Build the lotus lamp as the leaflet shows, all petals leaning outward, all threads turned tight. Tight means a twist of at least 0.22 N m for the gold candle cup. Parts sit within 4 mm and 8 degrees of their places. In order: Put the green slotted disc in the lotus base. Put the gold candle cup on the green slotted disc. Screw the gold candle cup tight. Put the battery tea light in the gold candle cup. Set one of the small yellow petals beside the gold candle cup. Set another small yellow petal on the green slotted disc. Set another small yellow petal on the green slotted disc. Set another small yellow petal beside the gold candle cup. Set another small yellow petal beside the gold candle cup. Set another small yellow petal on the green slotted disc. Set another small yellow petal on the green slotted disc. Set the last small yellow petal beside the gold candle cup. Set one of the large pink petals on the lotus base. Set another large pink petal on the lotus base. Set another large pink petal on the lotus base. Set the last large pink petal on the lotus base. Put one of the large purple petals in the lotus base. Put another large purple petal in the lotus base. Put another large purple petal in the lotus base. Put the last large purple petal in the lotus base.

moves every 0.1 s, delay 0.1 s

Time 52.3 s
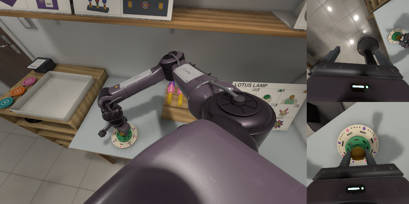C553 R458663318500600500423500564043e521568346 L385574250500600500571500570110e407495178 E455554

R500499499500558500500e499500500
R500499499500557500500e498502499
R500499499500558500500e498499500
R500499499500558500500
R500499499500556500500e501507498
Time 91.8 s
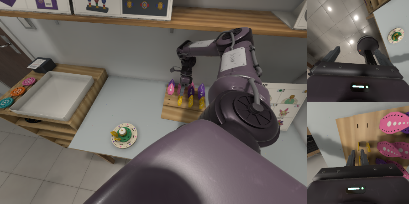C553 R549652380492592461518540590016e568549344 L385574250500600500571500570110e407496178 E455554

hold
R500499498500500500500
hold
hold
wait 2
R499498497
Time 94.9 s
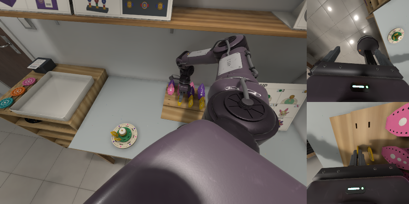C553 R548664375492591460519540589003e568554343 L385574250500600500571500570110e407496178 E455554

R499485498
R490483491
R479482482
R466485476
R456490474500499500500
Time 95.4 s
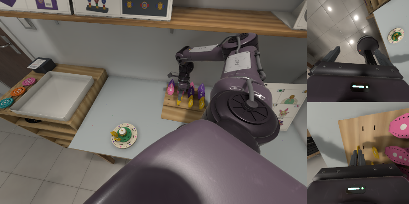C553 R543656371492592461519540590003e573551341 L385574250500600500571500570110e407496178 E455554

R450493474501496500500
R447496474502492501500
R447498475503484502500
R448499475504477502500e465498515
R448499476505474501500e456498516
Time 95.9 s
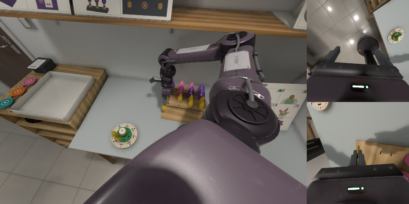C553 R516653358496593463505538593003e568551343 L385574250500600500571500570110e407496178 E455554

R448498476505473501500e450497515
R449498475503473501500
R449498476502473500500
R448498476501472499500
R448499476501472499500e429499494
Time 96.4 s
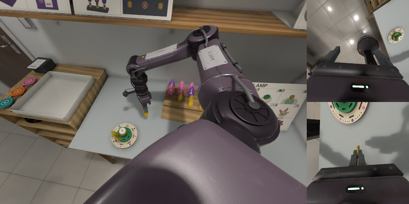C553 R487652346513595471458531585003e541550350 L385574250500600500571500570110e407495178 E455554

R449499476500473499500e426492487
R451498477500475499500e427492478
R453499477499480499500e436499473 Le498500503
R459502477499486499500
R468503480500493500500
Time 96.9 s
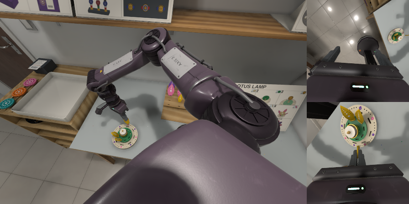C553 R459654333527594480424534555003e503549342 L385576250500600500571500570110e407496178 E455553

R477503481500498500500
R490507484
R499507489500500501500
hold
R502501499
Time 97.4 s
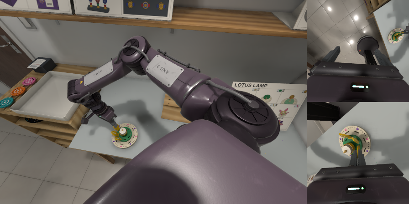C553 R448655324529594482420534550003e492551334 L386574250500600500571500570110e408496178 E455554

hold
hold
hold
hold
R503499500
R504499501
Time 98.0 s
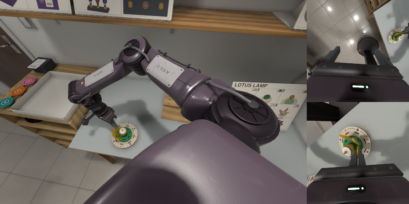C553 R448656324529594482420534550003e492552334 L385574250500600500571500570110e408496178 E455554

hold
R502500501
hold
hold
R501502499
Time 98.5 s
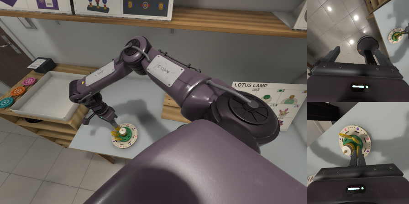C553 R448656324529594482420534550003e492552335 L385574250500600500571500570110e407496178 E455554

R501504500
R502505500
R502505500
hold
R501501500
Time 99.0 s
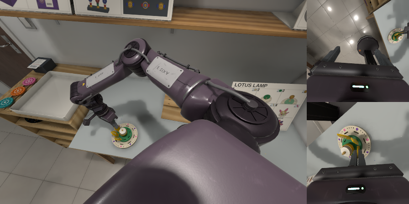C553 R448658324529594482420534550003e492553334 L385574250500600500571500570110e408496178 E455554

hold
hold
R501503500499499498500
R501507500498499496513
R501505500
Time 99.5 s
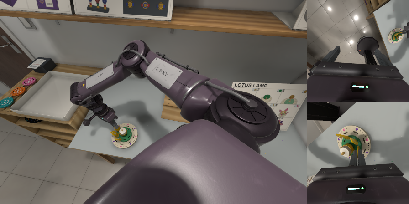C553 R448659324530593481421536549003e490554333 L385574250500600500571500570110e407496178 E455554

hold
hold
hold
hold
R501498500
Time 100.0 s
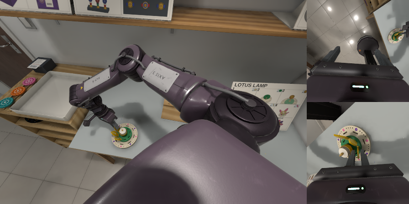C553 R448661324533592481421538549016e488556331 L385574250500600500571500570110e407496178 E455554

R499493501
R497487502
R496482503e494487496
R496478505e493482496
R506478507e503482504
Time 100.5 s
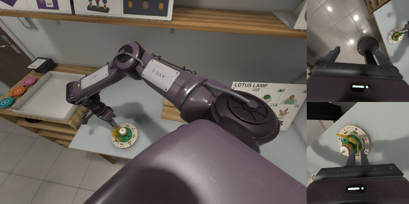C553 R446656325533593481421538549016e487552331 L385574250500600500571500570110e408496178 E455554

R519480511500501500500
R532485518500503500500
R543491524500505501500
R548496527501511503500
R550499528502517504500
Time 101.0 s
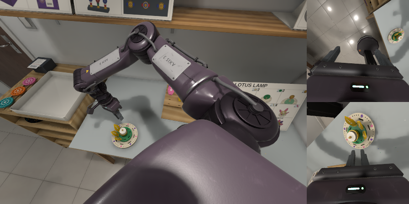C553 R458647334531593480423537552016e501543340 L386574250500600500571500570110e408496178 E455554

R551501529502520505500e563497520
R550502528501521505500e565501514
R549501528501522504500e565506508
R550501528500523504500e562506501
R550502528499523504500
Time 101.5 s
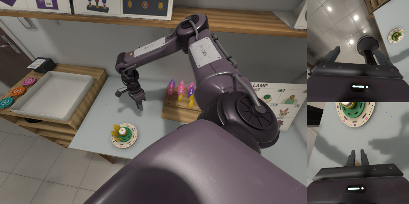C553 R485647350514596474446529579016e538543350 L385574250500600500571500570110e407496177 E455554

R549502528498523504500
R549501528497523503500
R549501528497522503500
R549501528497522503500
R548501528496522503500
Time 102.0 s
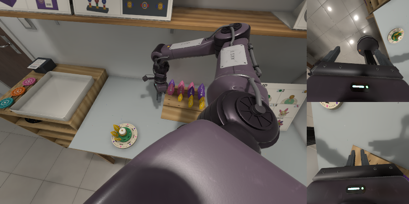C553 R513649366494595468483530594016e566547344 L385574250500600500571500570110e407496178 E455554

R548501528495521503500
R548501528494519502500
R545501526495514501500
R540502522498508501500
R533503518499504500500
